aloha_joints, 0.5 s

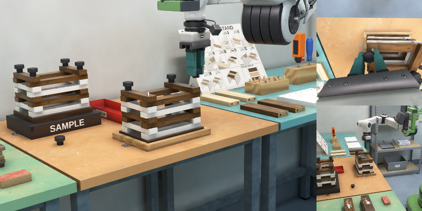R joints 66 97 -89 111 -83 88 -153, 727 -72 1001, 0 0 -100, -31 95 0, 28. Torso joints 382. Base. Camera -577 856 1280, 83 -50 -23, -52 -85 -3
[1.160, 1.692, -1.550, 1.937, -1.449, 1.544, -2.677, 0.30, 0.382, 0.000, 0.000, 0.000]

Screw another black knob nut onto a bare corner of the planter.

[1.127, 1.670, -1.568, 1.939, -1.476, 1.536, -2.812, 0.00, 0.382, 0.000, 0.000, 0.000]
